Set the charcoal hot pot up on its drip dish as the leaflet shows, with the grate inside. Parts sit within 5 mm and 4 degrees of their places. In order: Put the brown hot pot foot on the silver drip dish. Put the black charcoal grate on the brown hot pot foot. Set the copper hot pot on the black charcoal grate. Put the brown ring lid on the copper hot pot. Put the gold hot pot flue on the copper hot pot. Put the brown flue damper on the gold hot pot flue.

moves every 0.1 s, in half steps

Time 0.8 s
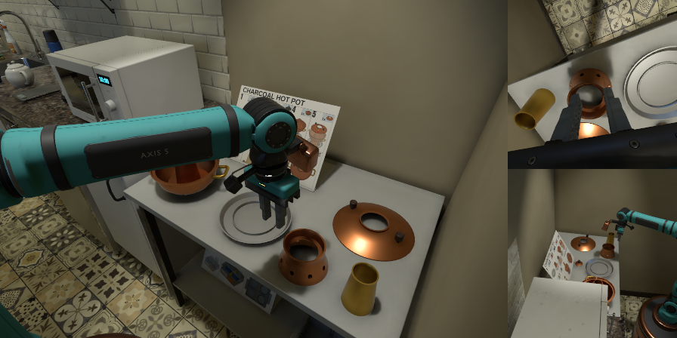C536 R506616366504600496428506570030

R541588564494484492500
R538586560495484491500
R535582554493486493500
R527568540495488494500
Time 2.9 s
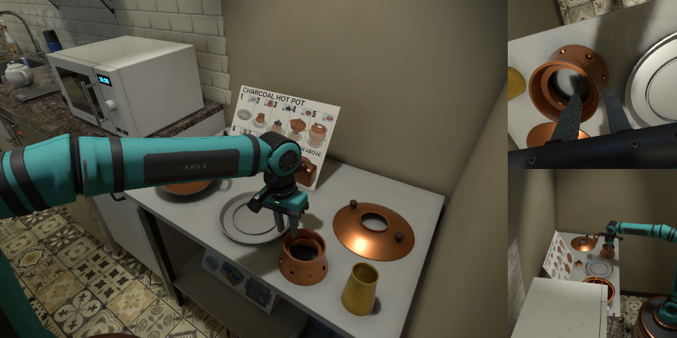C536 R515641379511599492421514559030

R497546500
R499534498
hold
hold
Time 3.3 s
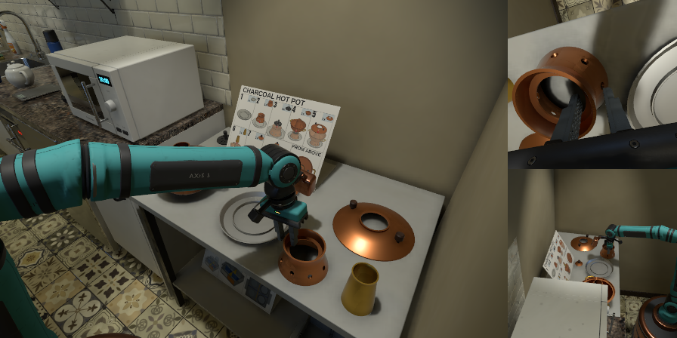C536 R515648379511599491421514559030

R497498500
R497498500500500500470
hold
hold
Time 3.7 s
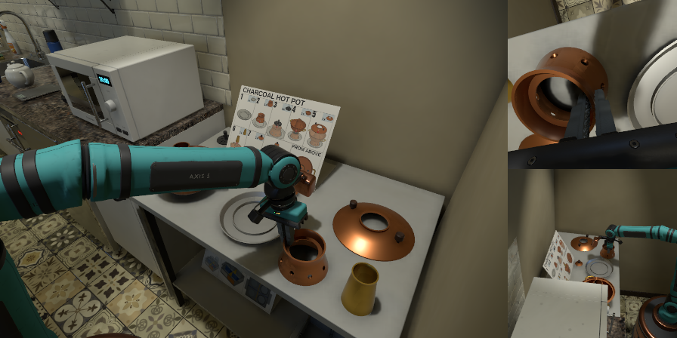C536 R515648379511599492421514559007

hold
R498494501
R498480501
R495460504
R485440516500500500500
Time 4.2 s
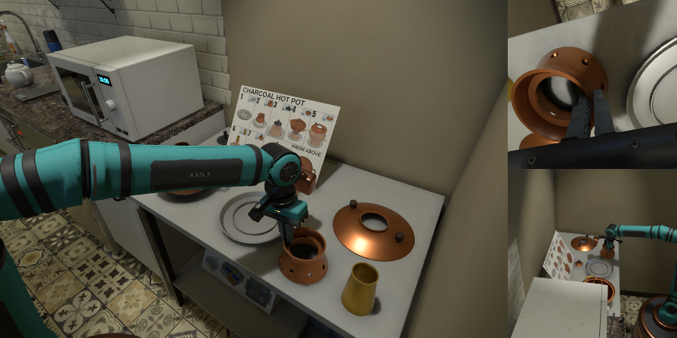C536 R515646379511599492421514559007

R469432536
R451446564
R437468585
R427488600
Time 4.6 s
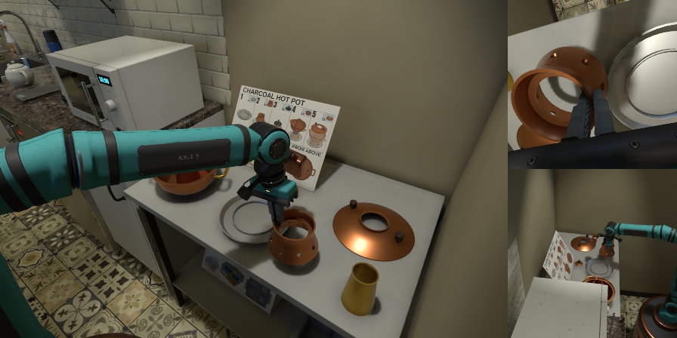C536 R508637389511599492421514559007

R422498603
R422502603
R423504603
R424504599
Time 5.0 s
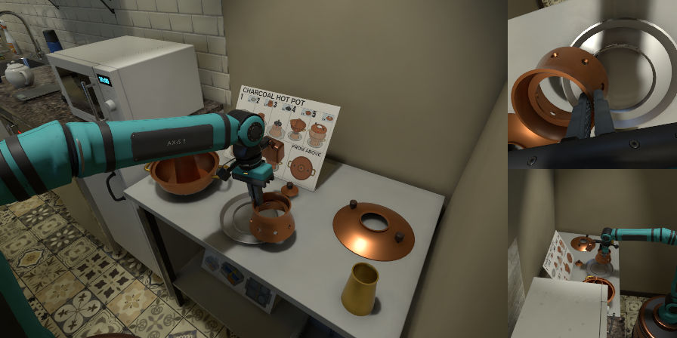C536 R494637407511599491421514559007

R431508592
R447512570
R465516546
R482510523
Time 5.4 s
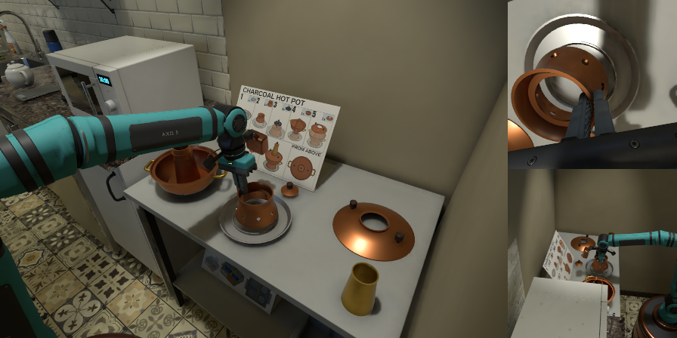C536 R485639421511599491421514559007

hold
hold
hold
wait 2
R499510498499500498500
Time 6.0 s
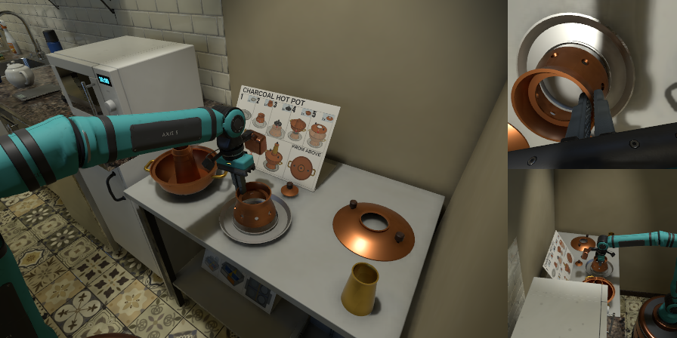C536 R483641423510599492421513559007

R500524497
R500532497
R500526497
R499518498
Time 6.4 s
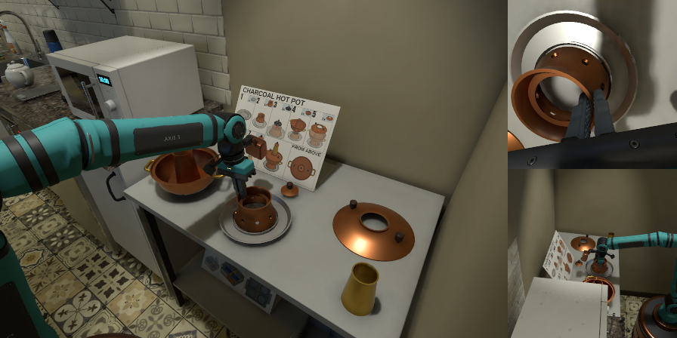C536 R483645423511599492421514559007

R499510498
R499506498
hold
hold
R499502498500500500523
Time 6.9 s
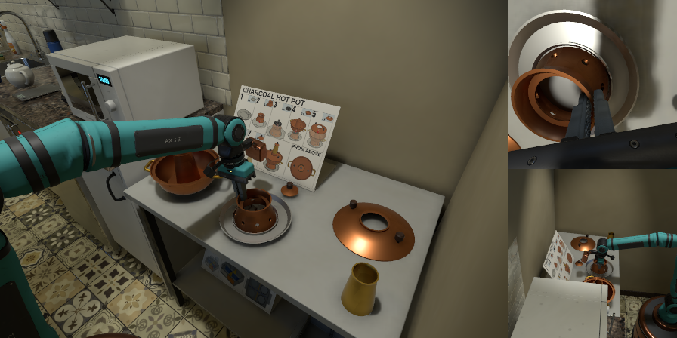C536 R483647422511599491421514559007

hold
hold
hold
R499494498
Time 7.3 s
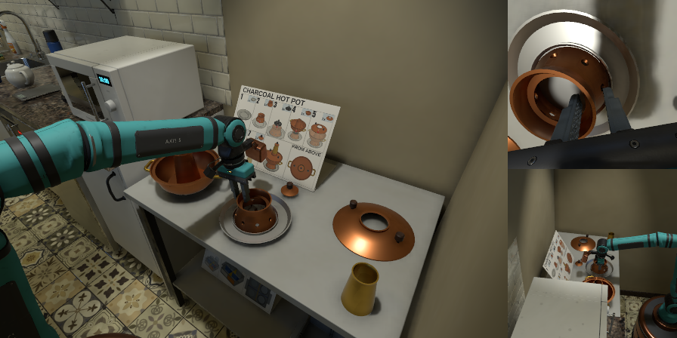C536 R483648422511599491421514559030

R499478498
R498460501
R497438510502500499500
R494428525503500498500
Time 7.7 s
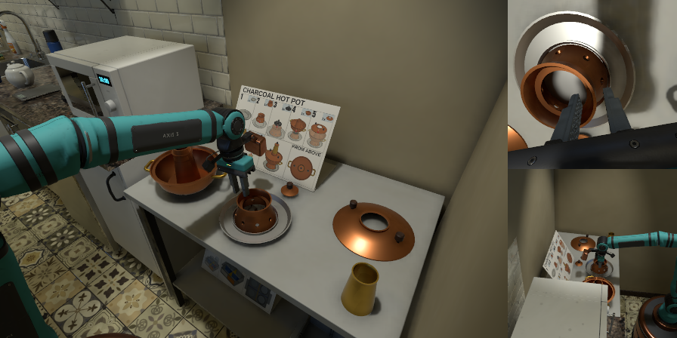C536 R483641424511599492421514559030

R486432558508500497500
R476444588509500496500
R468460614512500496500
R462472620514498495512
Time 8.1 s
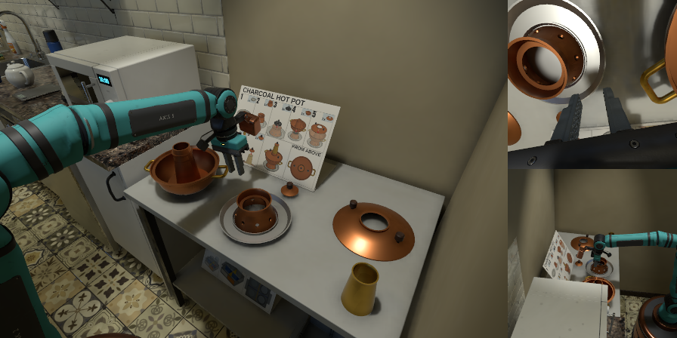C536 R479631440514599497421513560030

R457480624515498494500
R454484623515498494500
R448490623516500496500
R447492622517498496500
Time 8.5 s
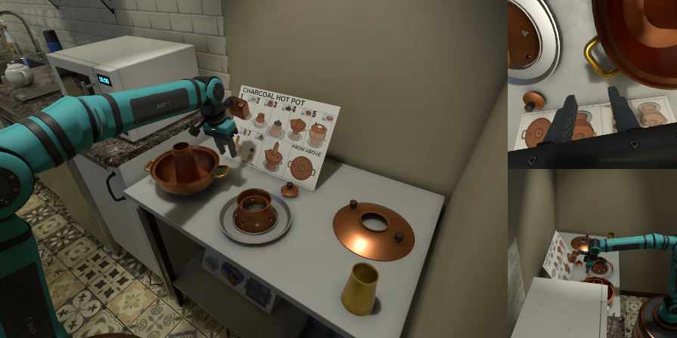C536 R471629462517598506421510561042

R446498621518498494500
R447498620518498495500
R450504622518500495500
R453506624518500495500
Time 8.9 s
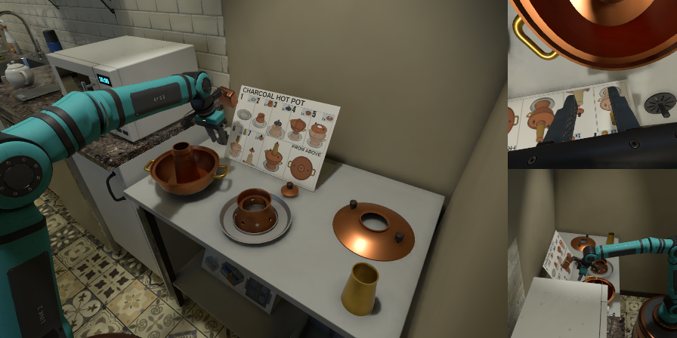C536 R462629484521596516421507561042

R459510626517498493500
R466514626517498493500
R475518626517498493500
R482522628517498494500
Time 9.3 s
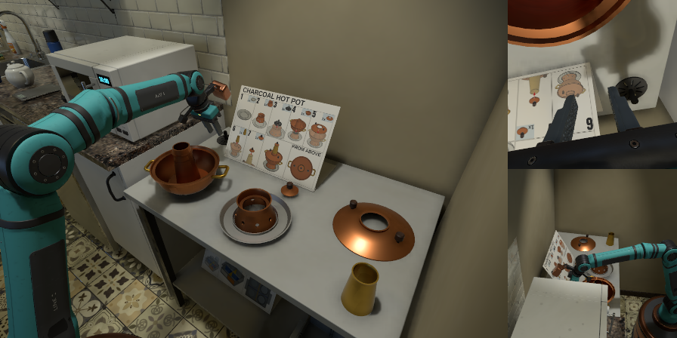C536 R456632507525594525421504561042

R493526627517498494500
R498530626516498495500
R505534619514500496500
R510538609514500496500
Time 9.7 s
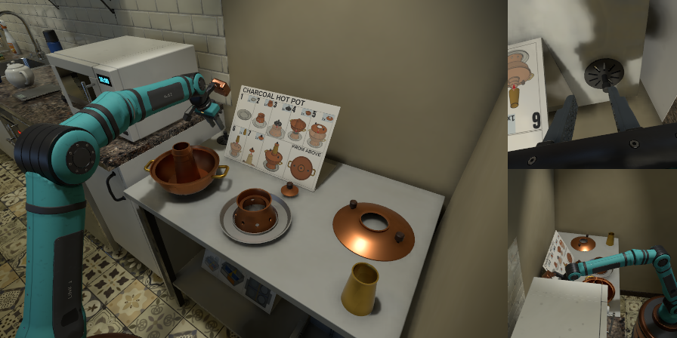C536 R455638530527590533420502561042

R509538581
R506534550508498498500
R505520520
R503506505503500498500
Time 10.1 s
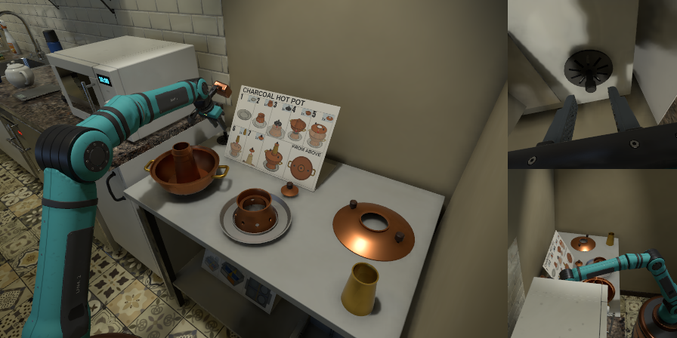C536 R456644539528589537420500560042

hold
hold
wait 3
R500496496
R501496495
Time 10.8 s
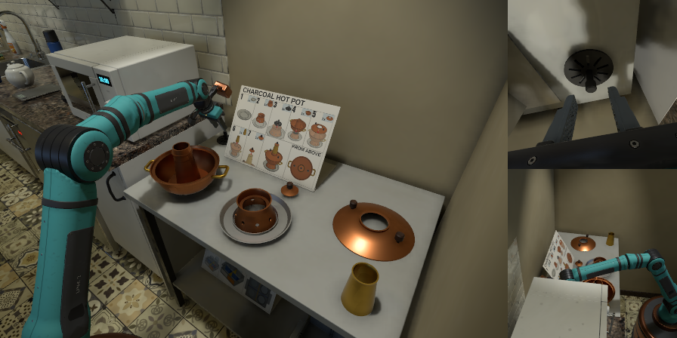C536 R456644539529588537420501560042

hold
hold
hold
R506508503
R511520507
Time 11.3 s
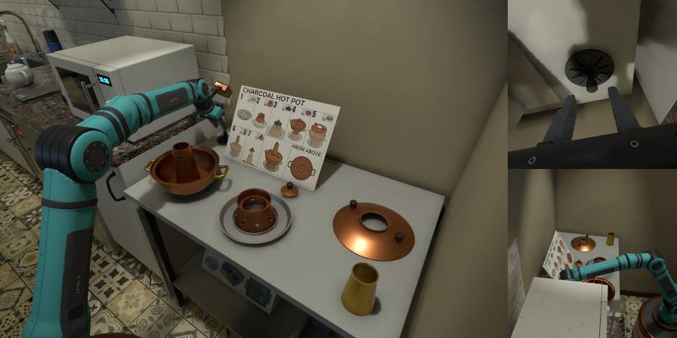C536 R457644539529588537420501560042

R518538515
R517546518
R515542517
R510530513
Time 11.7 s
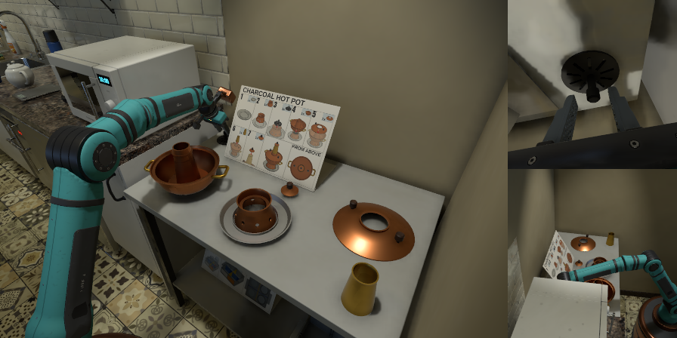C536 R460652542529588537420501560042

R504514507
hold
hold
R500496496501500502460
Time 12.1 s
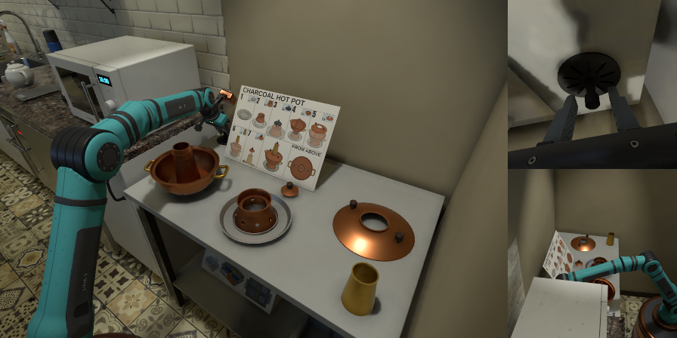C536 R461655543529588537420501560042

R501498497501500502460
R501498497500500500467
hold
R499494498
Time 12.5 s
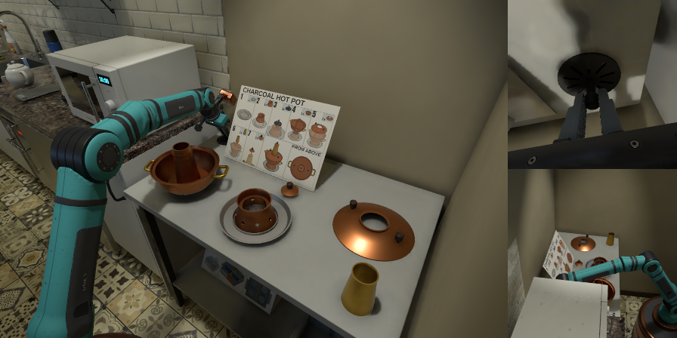C536 R461655543529588537420501560017

R497480495
R491460489
R474434467
R460416443502502499500
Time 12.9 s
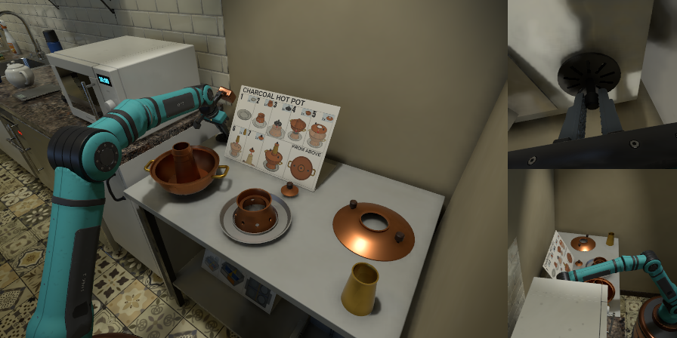C536 R459650542528588537420500560017

R454410418
R464412403500504500500
R483424392501504502500
R500434386501504502500
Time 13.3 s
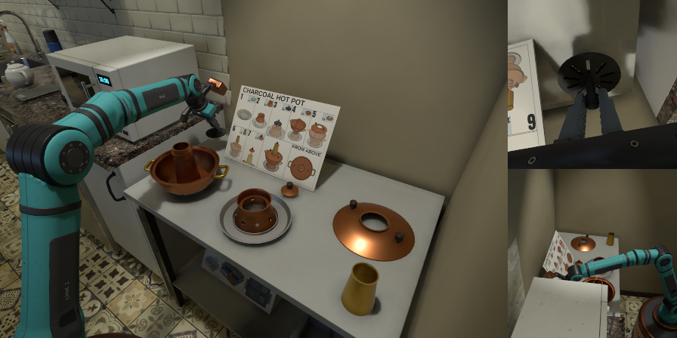C536 R452635526529588537421500562017

R521444380500504500500
R535454378500504500500
R550466380498506501500
R559474380500506500500
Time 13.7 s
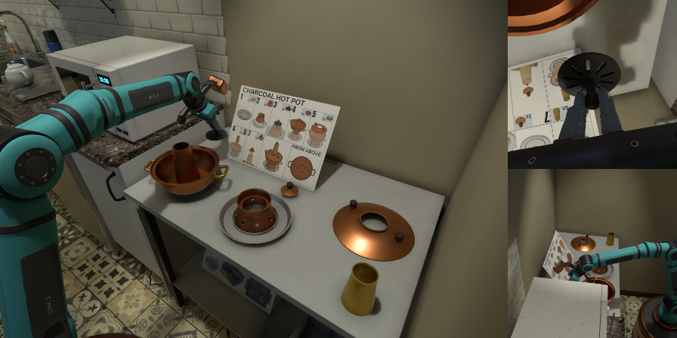C536 R456628507530588537423500563017

R565480382499506498500
R566486382499504498500
R567490381500504500500
R567494380500506500500
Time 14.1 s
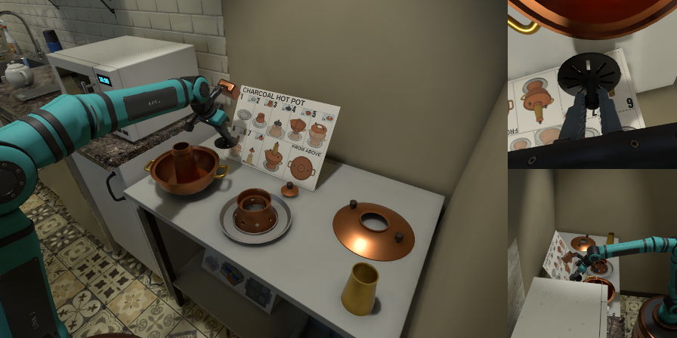C536 R469625484531588536425500566017

R566494380500506500500
R563496381
R561498378499504498500
R556500376499506498500
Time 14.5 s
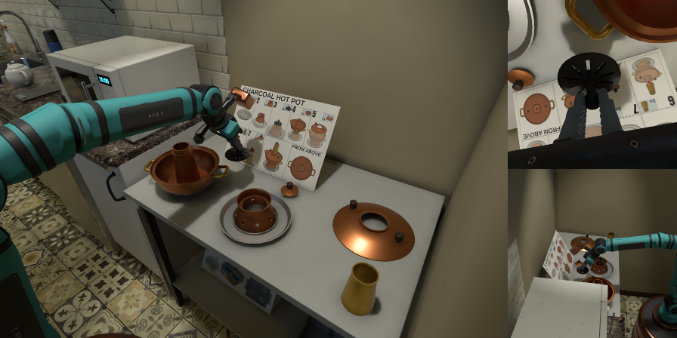C536 R481625463532588535427499568017

R549500373
R545500372500506500500
R540502370
R535504371500504500500
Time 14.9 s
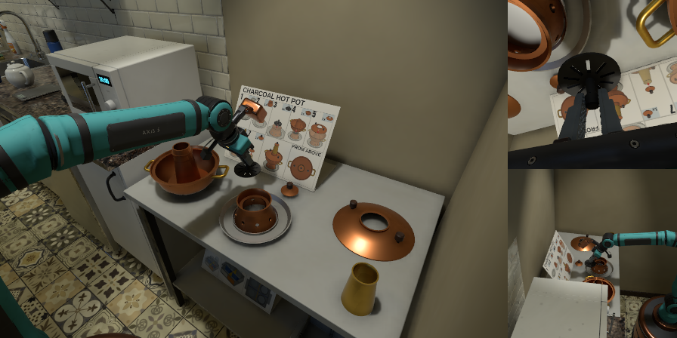C536 R490626440533588534429499570017

R525508372497504500500
R516512381
R508518407499504498500
R503520439
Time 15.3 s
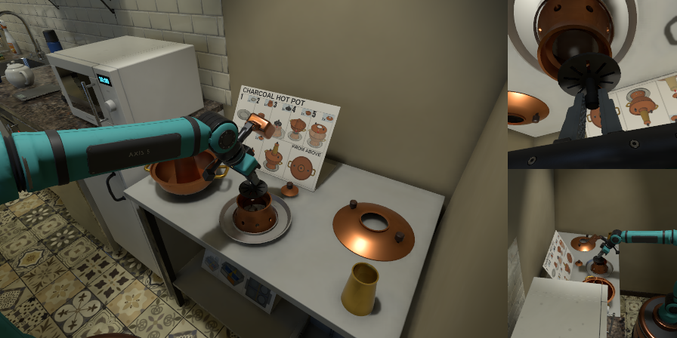C536 R494629419534588533430500572017

R499516470500502500500
hold
hold
hold
hold
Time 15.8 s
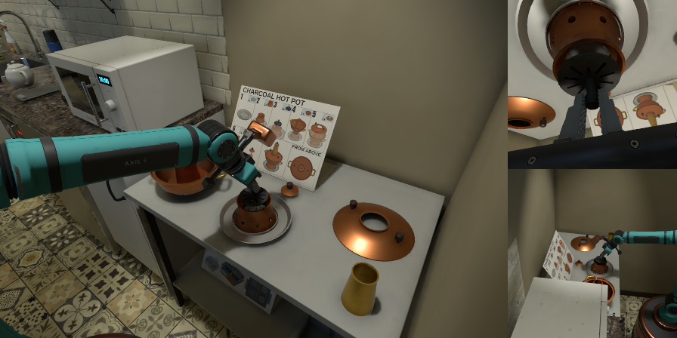C536 R494631416534588533431500572017

hold
R497496500
hold
R496496501
R497496500
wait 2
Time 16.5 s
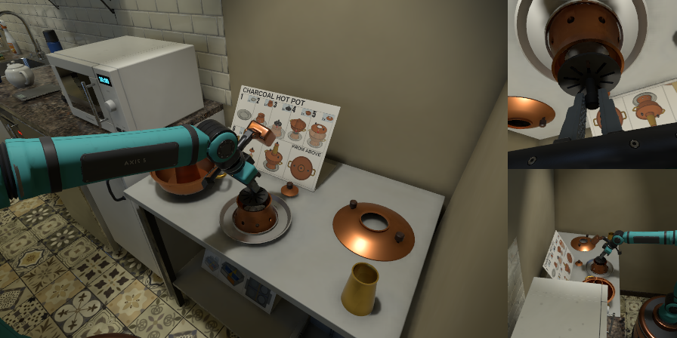C536 R493631416534588533431500572017

R500508500
R500520500
R500534500
R499534498
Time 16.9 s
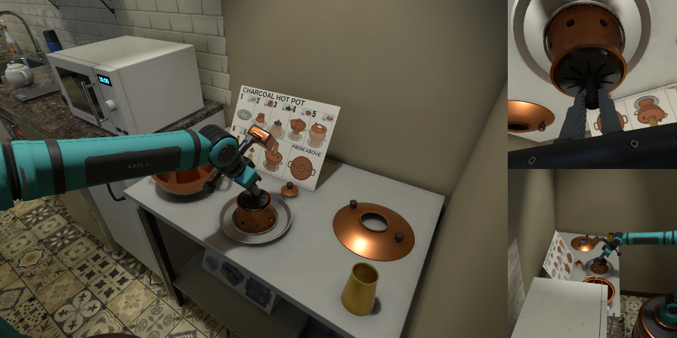C536 R494634416534588533431500572017

R499528498
R499520498
R499512498
R499510498
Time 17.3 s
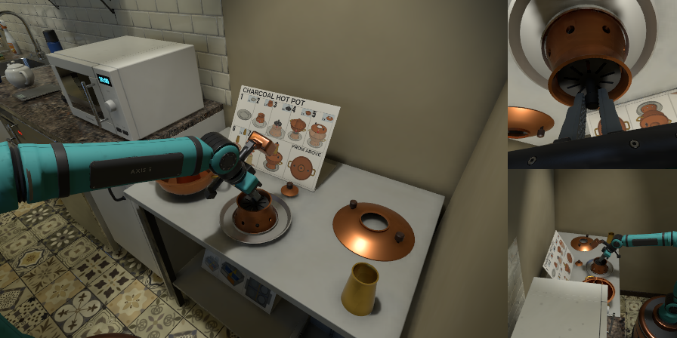C536 R494640416534588533431500572017

hold
hold
hold
R497500500500500500525
hold
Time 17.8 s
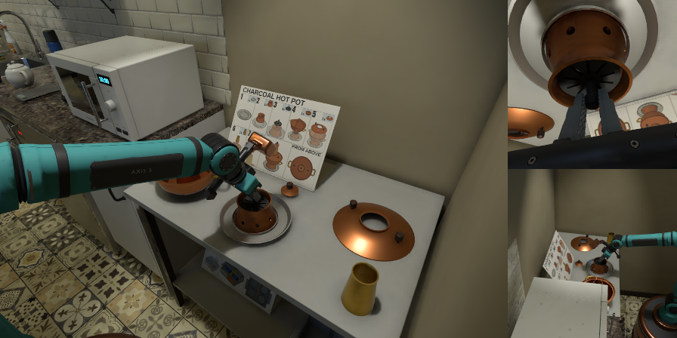C536 R494640416534588532431500572021

hold
R499498498
R499488498
R499472498
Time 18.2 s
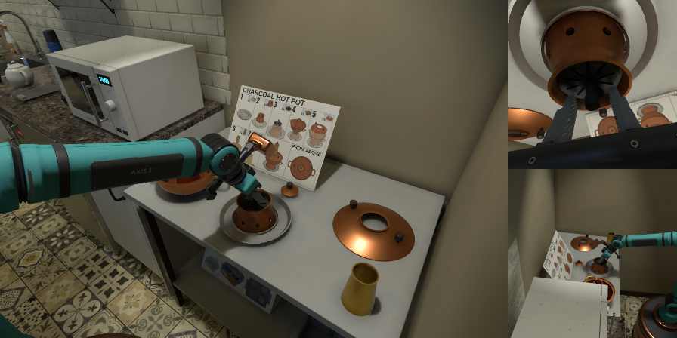C536 R494640416534588532431500572042

R496452501498498501500
R489432506
R472422520495494504500
R448422537489490506500
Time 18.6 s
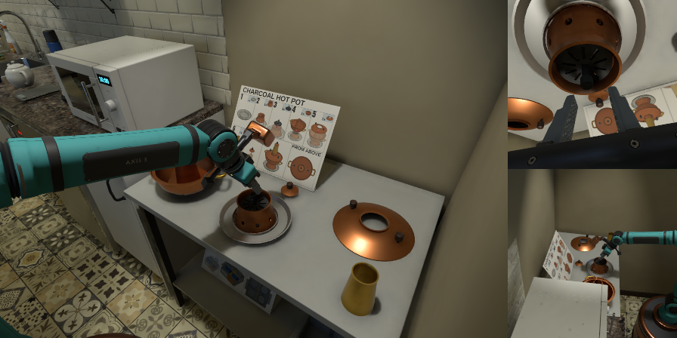C536 R493632417533589532430500572042

R427430553485486510540
R416438565483484511540
R409446569484484512540
R406452571483484515532
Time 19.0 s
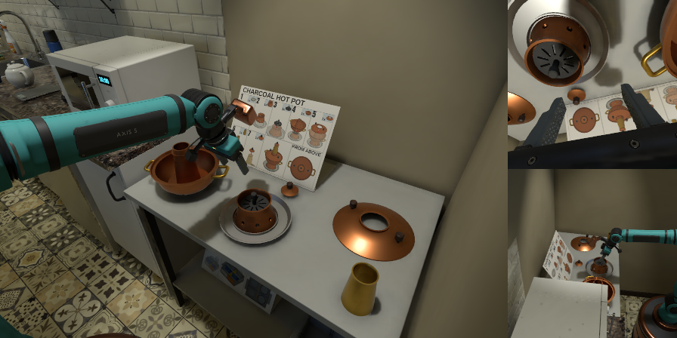C536 R478619428525594525423503564082

R402460573481482515500
R403466575481482515500
R401474576481480515500
R399482576481482514500
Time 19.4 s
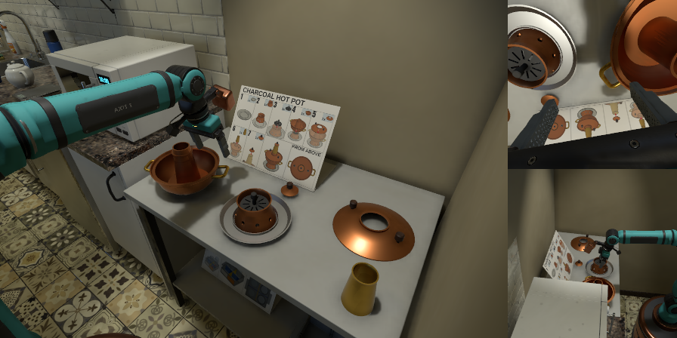C536 R461612441515598516417503555096

R398492576481482516500
R399502577483482514500
R401508573484484513500
R406514570486486512500
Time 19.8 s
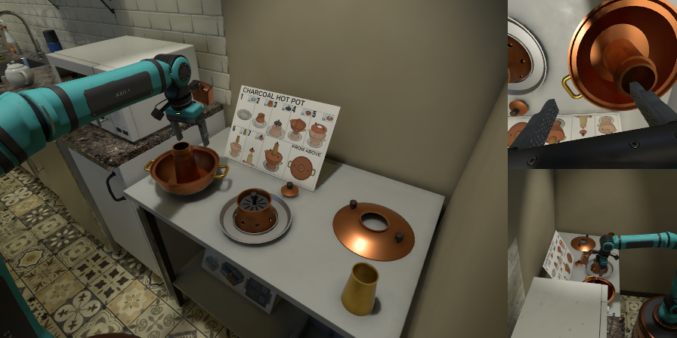C536 R443612455506600506411503545096

R420516559489490510500
R443518542493492508500
R467514524496494506500
R487508510
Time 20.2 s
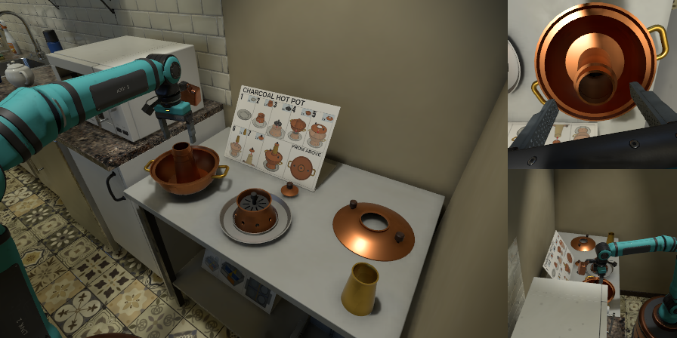C536 R432615463502600500409501540096

hold
R499498498
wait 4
R500498496
hold
hold
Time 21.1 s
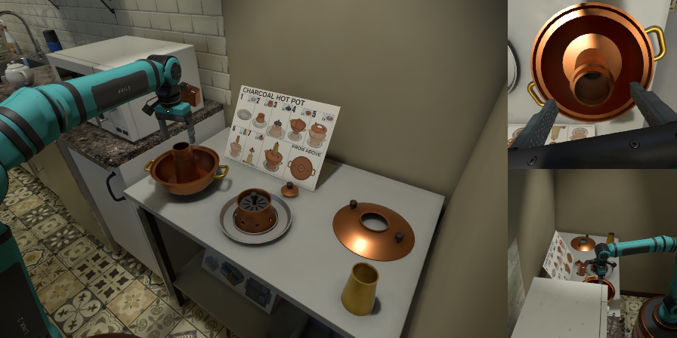C536 R431616464500600500408500540096

hold
R501510497
R501524497
R499544498
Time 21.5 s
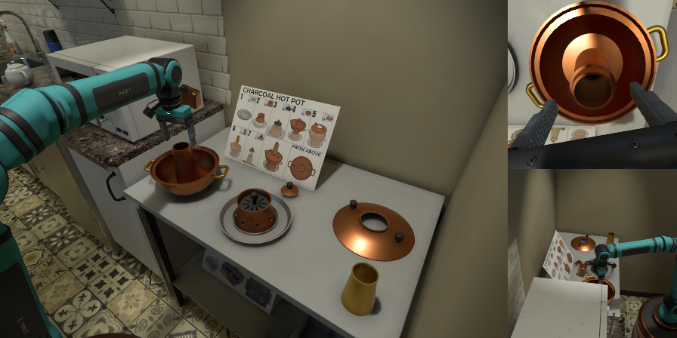C536 R431619464500600500408500540096

R499556498500502500500
R499562498
R500560496
R500548496
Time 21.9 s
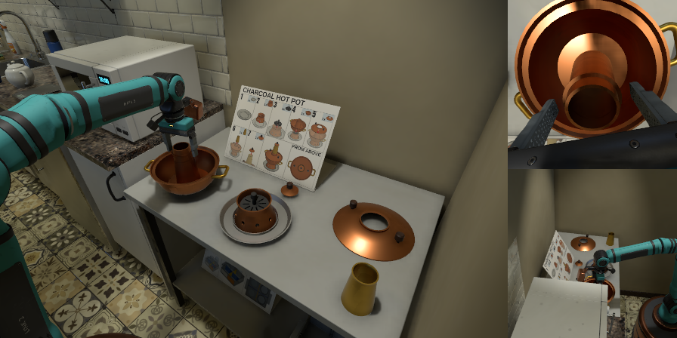C536 R431630464500600500409500540096

R498534496
R499516498
R499506498
hold
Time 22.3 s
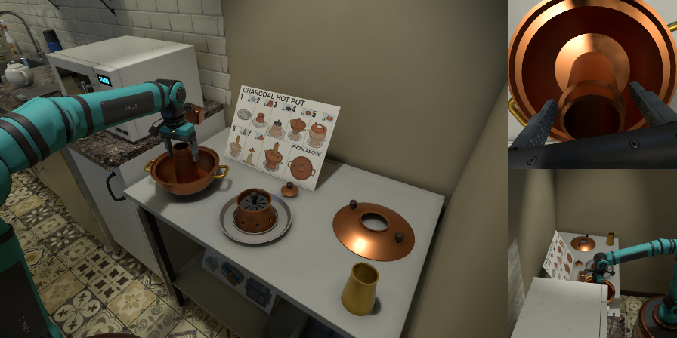C536 R431633464500600500409500540096

R501498497500500500460
R501498497500500500460
R499498498500500500460
R499498498500500500490
R499496498500500500490
R499494498500500500490
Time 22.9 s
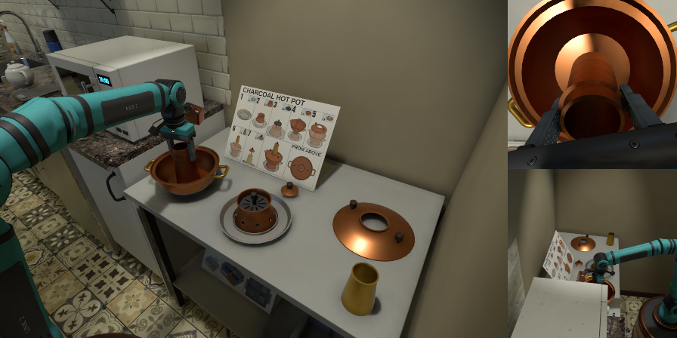C536 R431633464500600500409500540070

R501488497
R501478497
R502462495
R511442486502504499500
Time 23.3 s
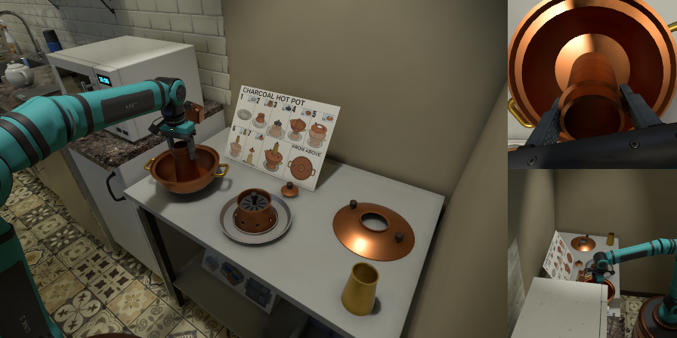C536 R432632464500600499409500540070

R524428476502506499500
R547412459502510499500
R565410446500514500500
R578412436500516500500
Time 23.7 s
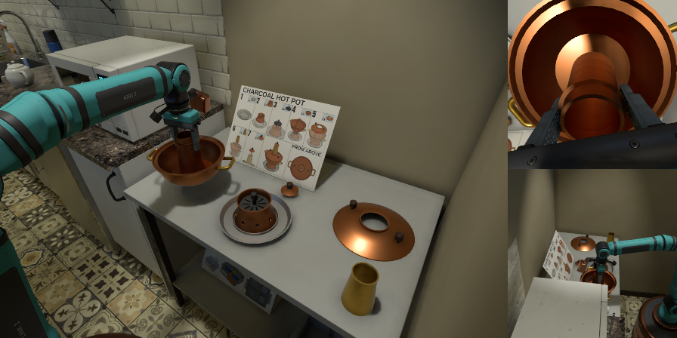C536 R440617457500600500412500547070

R585422430500518500500
R589428429500518500500
R592434423500520500500
R593438423502520499500
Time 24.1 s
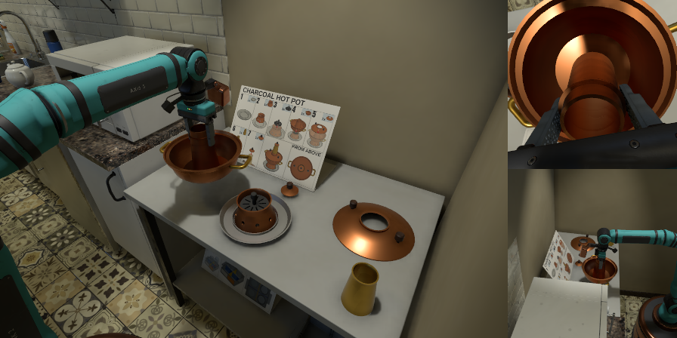C536 R456607445500600499418500557070

R595446419502520499500
R598452420502520499500
R601462418500520500500
R601474418500518500500
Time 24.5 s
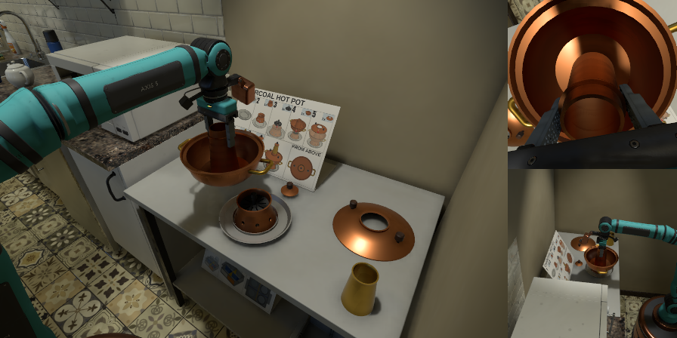C536 R474600430500600500426500567070

R601484418500518500500
R592494423500516500500
R582506432500514500500
R557526452
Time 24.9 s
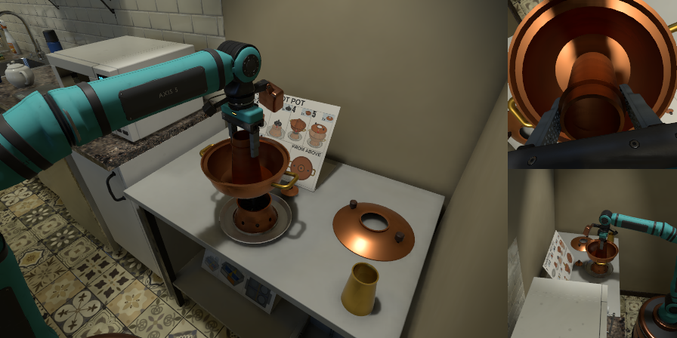C536 R490601417500600500432500574070

R533540471500506500500
R512542487
R503530494
R499512499
